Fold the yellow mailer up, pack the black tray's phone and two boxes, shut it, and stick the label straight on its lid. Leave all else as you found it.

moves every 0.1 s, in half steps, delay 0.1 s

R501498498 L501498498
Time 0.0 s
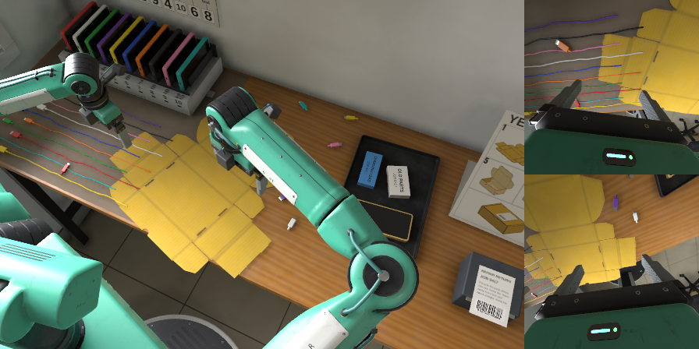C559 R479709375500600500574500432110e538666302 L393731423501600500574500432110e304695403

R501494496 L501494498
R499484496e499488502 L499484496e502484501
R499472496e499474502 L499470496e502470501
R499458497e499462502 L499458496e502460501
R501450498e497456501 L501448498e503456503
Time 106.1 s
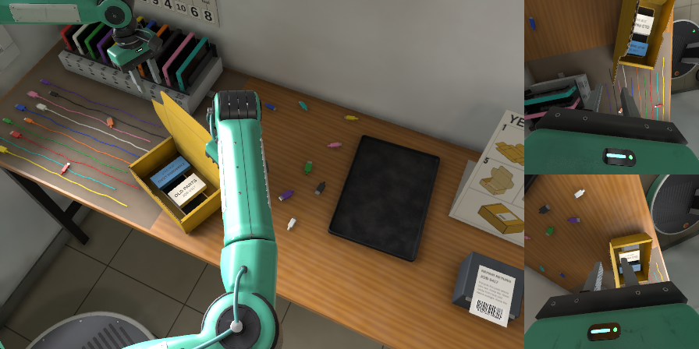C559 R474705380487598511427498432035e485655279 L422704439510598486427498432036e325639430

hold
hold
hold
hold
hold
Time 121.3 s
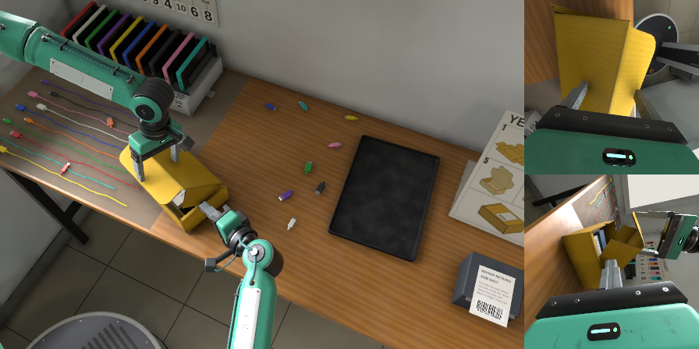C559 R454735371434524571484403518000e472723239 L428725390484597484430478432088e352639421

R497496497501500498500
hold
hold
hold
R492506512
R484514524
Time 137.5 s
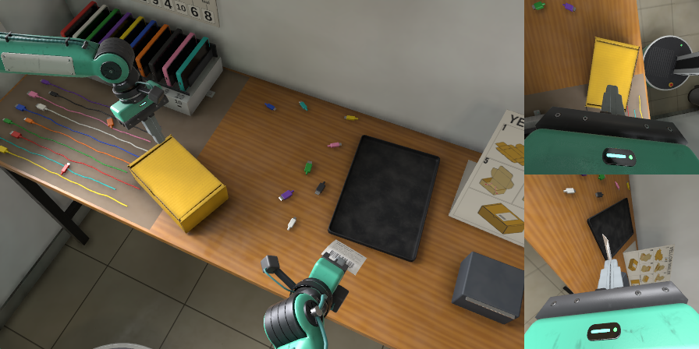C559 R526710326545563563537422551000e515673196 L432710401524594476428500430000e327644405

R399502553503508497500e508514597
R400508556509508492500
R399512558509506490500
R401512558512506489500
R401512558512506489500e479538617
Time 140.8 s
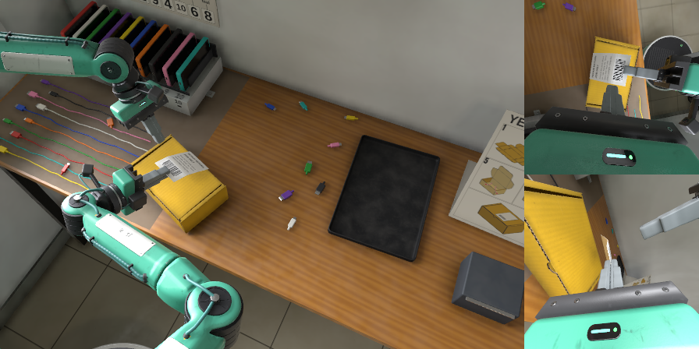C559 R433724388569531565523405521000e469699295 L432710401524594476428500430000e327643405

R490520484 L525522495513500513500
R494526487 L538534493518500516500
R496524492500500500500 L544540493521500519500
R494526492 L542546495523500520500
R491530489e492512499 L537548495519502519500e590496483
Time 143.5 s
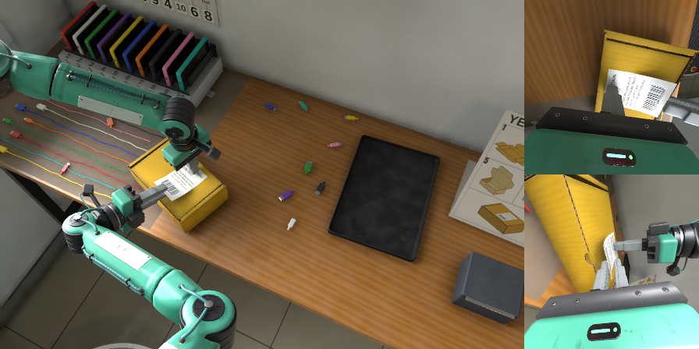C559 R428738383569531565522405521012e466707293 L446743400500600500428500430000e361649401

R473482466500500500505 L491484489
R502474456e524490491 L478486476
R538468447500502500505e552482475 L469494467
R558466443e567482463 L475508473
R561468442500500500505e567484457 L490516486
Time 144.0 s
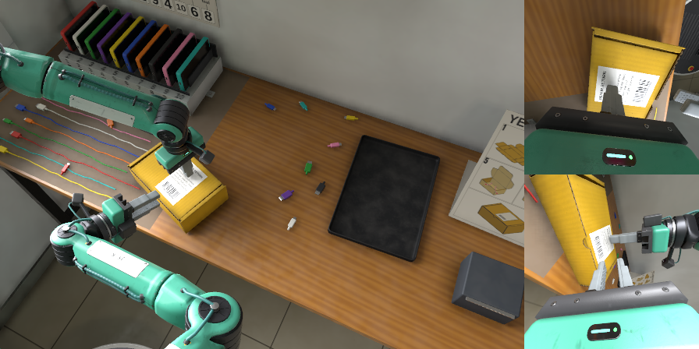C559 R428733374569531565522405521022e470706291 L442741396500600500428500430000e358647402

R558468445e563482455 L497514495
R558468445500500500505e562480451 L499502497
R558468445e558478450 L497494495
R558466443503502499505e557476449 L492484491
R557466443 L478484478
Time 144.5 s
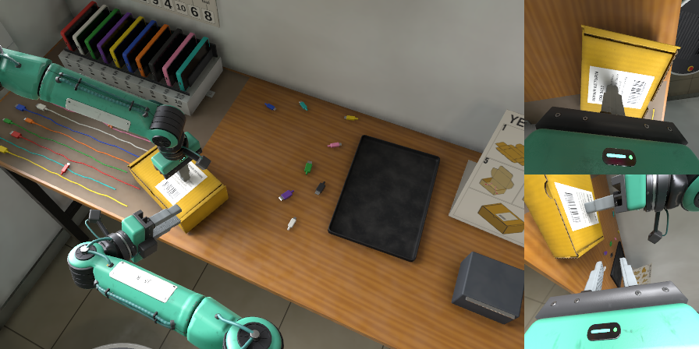C559 R444725359569532565523405522032e487700279 L441743394500600500428500430000e357648402

R554468444500502500503 L467494466e482490503
R547472452 L475508473e496496501
R537478464500500500500 L489516488
R521488482 L497514495
R506496494
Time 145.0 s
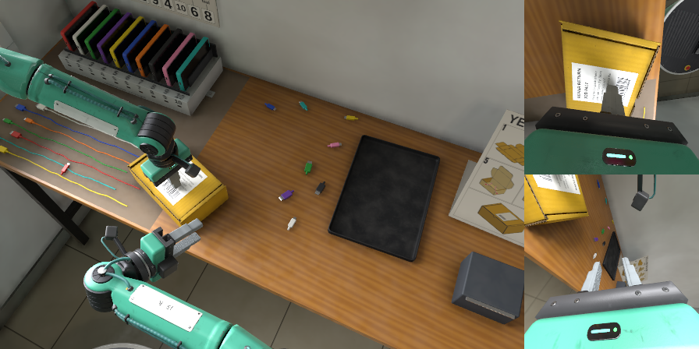C559 R457718346569531565523405521040e500695265 L435743389500600500428500430000e354646403

L497492495
L492482491
L480484479
L469496467
L473510474
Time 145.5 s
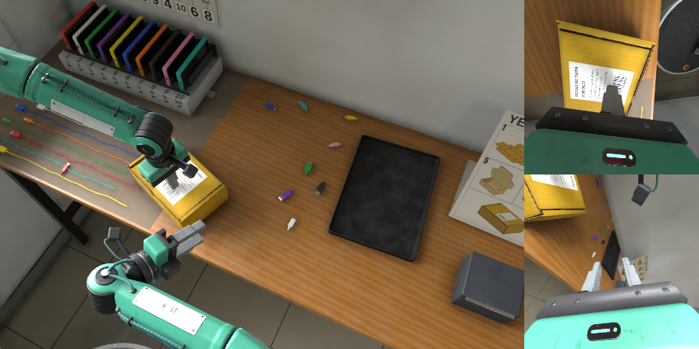C559 R458717346569531565523405521040e500694264 L434741387500600500428500430000e352644403

L487516487
L497514495e509504499
hold
hold
hold
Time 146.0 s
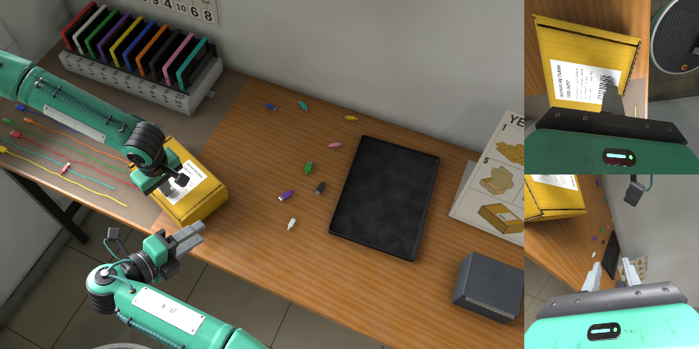C559 R458717346569531565523405521040e500695264 L430744384500600500428500430000e350645403

L500488500
L500468506497500497512
L501442517492500491500
L497422528489500488527
L496412539483500486500e437488505
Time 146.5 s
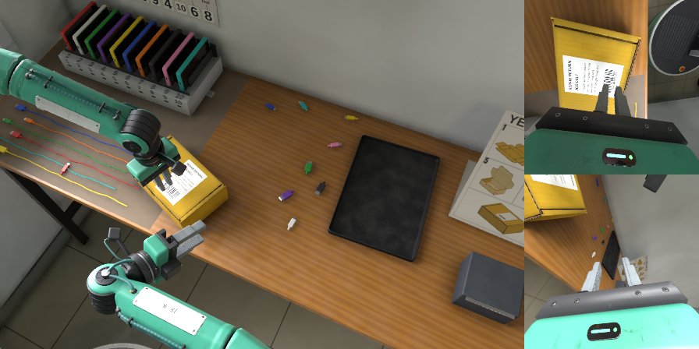C559 R458717346569531565523405521040e501695264 L430733388505600495428500430027e342642404

L498406546480500483514e436490502
L498404550481500481500e439496501
L499406548483500482509e449500500
L498418539484500484500
L499436529487500487500
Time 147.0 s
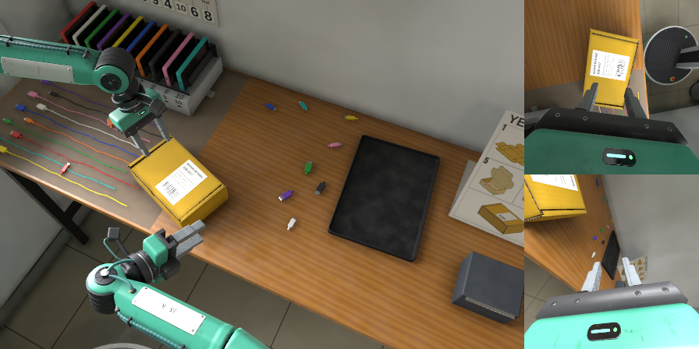C559 R458717346569531565523405521040e501695264 L429710400520596480428500430050e328641404

L499464515
hold
L501498498500500500500
hold
hold
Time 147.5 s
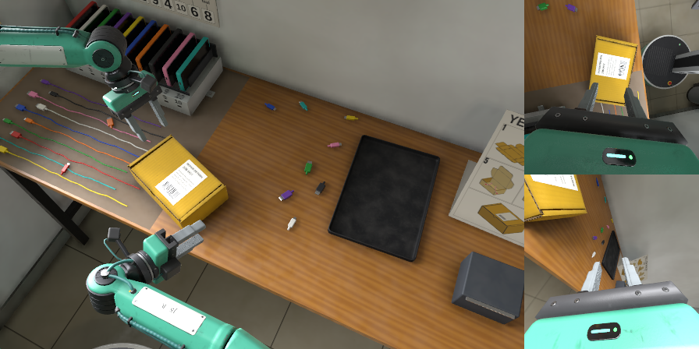C559 R458717346569531565523405521040e501695264 L429704403524594475428500431050e324641404

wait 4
L501498496
L502498494
hold
hold
hold
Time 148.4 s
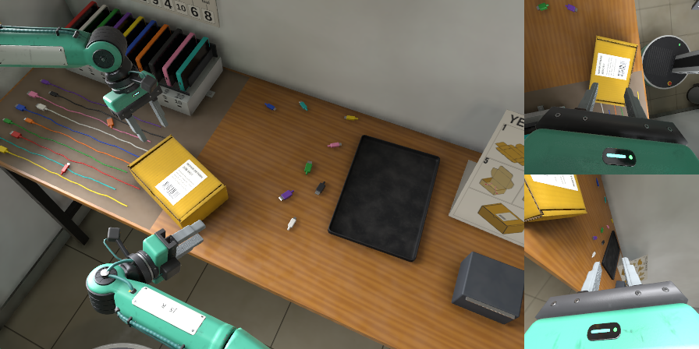C559 R458717346569531565523405521040e500695264 L429704403524594475428500430050e324641404

hold
hold
hold
hold
hold
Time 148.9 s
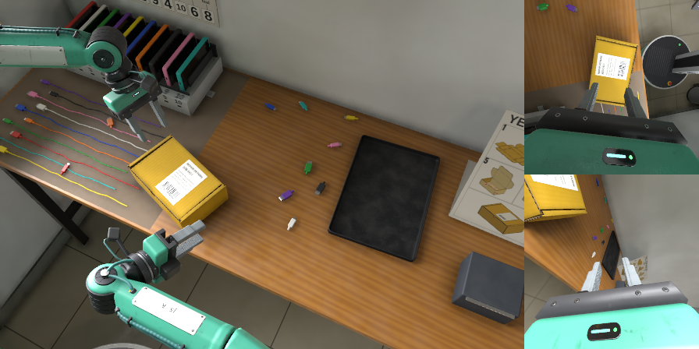C559 R458717346569531565523405521040e501695264 L429704403524594475428500431050e324641404

hold
hold
hold
hold
hold
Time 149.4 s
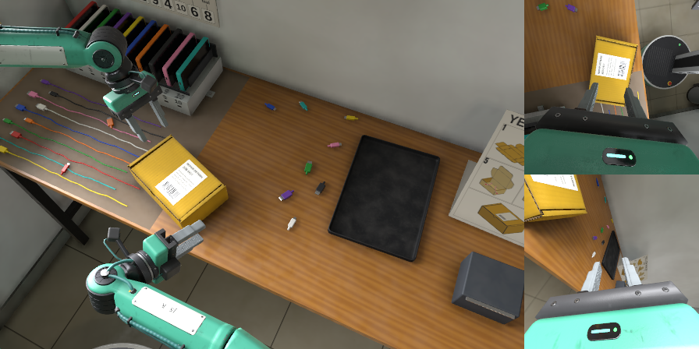C559 R458717346569531565523405521040e501695264 L429704403524594475428500431050e324641404

done
